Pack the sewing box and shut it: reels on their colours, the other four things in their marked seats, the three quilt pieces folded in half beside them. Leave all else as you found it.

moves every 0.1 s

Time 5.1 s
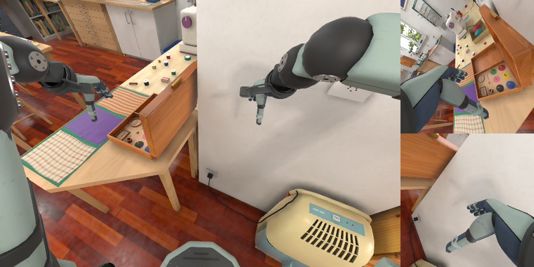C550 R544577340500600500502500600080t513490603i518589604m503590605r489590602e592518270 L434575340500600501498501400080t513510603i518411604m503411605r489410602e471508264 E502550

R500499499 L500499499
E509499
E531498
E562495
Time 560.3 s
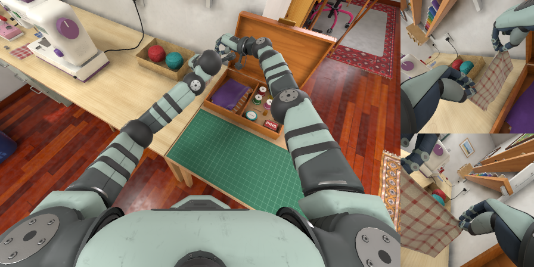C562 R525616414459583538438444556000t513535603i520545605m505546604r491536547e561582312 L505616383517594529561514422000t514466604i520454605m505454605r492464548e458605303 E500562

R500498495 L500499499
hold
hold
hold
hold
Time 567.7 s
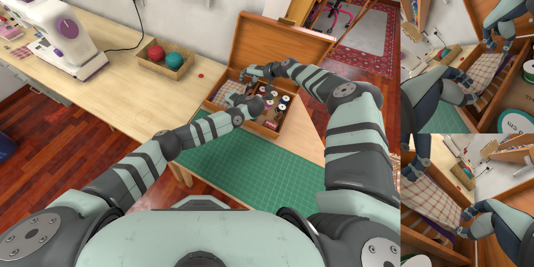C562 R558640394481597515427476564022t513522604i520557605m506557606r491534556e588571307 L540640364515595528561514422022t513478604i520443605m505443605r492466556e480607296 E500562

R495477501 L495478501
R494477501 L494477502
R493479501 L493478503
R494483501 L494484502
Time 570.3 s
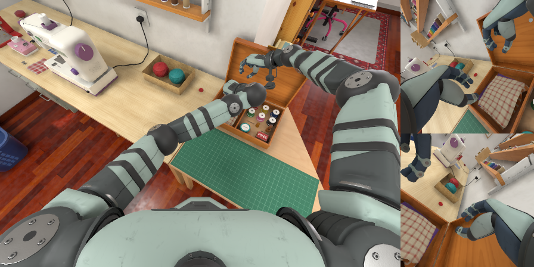C562 R555630395481597515427476564022t513522604i520557605m506557606r491534556e588563307 L537629365515595528561514422022t513478604i520443605m505443605r492466556e477604299 E500562

hold
hold
R500492497500503500500 L493499498501500501500
R501486496500507499500 L486499498502501502500
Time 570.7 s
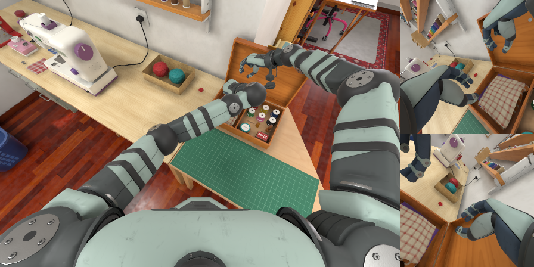C562 R555628395481597516428476565022t513522604i520557605m506557606r491534556e588562306 L537629365514595528561514422022t513478604i520443605m505443605r492466556e476604300 E500562

R503479494500510499500 L479500498503503503500
R504474492500512499500 L474500497504504504500
R504470491499514499500 L470500497504504504500
R505470491499515499500 L469501497504504504500
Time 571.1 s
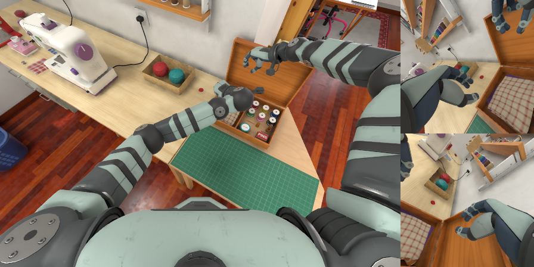C562 R557618393486597518440477577022t513522604i520557605m506557606r491534556e592548301 L526629365511594533556522420022t513478604i520443605m505443605r492466556e465607301 E500562

R506471493499515499500 L469501498504504505500
R508473495499515499500 L470501498504504505500
R509476497499515499500 L470500498504504505500
R509478499499515499500 L469500498504504505500
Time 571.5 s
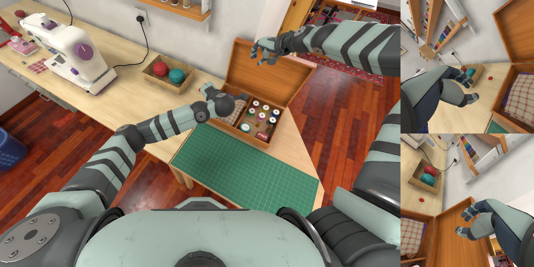C562 R561607391491598520459478589022t513522604i520557605m506557606r491534556e593538296 L513630364506592538549531418022t513478604i520443605m505443605r492466556e451609302 E500562

R509481501498515499500 L469500498505504505500
R510484502497515499500 L469501498505503504500
R511487504496515499500 L469501497504503504500
R512488505497515499500 L469501497504504505500
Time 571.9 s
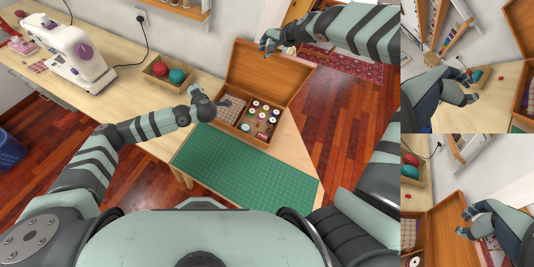C562 R566600393496598517480483596022t513522604i520557605m506557606r491534556e589533295 L500630364502590544542539418022t513478604i520443605m505443605r492466556e436607301 E500562

R512490506497515500500 L470500498504504505500
R513491507497515500500 L470500498504504505500
R513492508497514499500 L470501498504504505500
R513494509496514499500 L469501498504504504500
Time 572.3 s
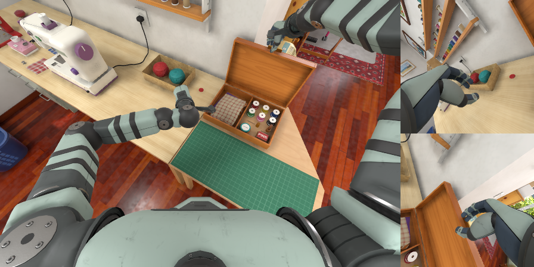C562 R572597395499599513499487599022t513522604i520557605m506557606r491534556e584532297 L489630363498587549534547418022t513478604i520443605m505443605r492466556e423601300 E500562

R513496511496514499500 L469501498504504504500
R514498514497514499500 L470501497504504505500
R516503518497512500500 L474501498504504505500
R516508521496509501500 L478500498504503504500
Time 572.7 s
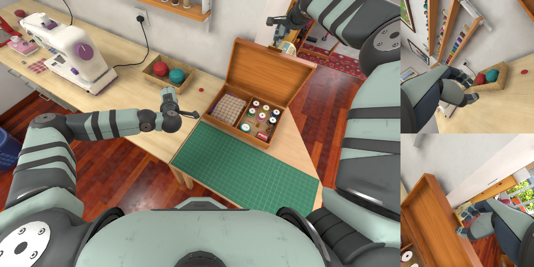C562 R579596402502600507521493597022t513522604i520557605m506557606r491534556e575538304 L475631363495583555525555420022t513478604i520443605m505443605r492466556e412588298 E500562

R513509519497506501500 L483500498
R508506514499504500500 L488500499501501502500
R503501506 L493500498
L498499498
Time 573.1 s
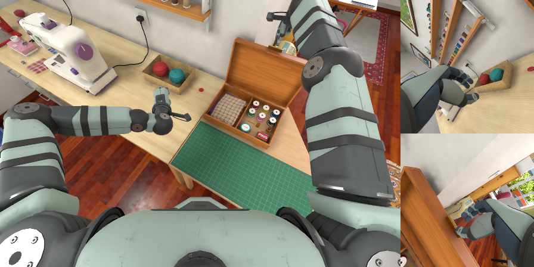C562 R583600409501600503527497596022t513522604i520557605m506557606r491534556e566555311 L469631362494582558521557421022t513478604i520443605m505443605r492466556e409579298 E500562

hold
hold
hold
hold
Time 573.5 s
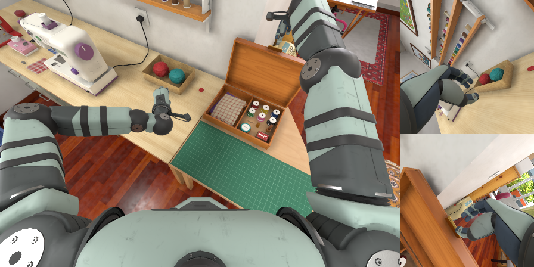C562 R583599409502600504528496596022t513522604i520557605m506557606r491534556e566556312 L469631363494582558521557421022t513478604i520443605m505443605r492466556e409580298 E500562

hold
hold
R501499495
R501500494 L501499499
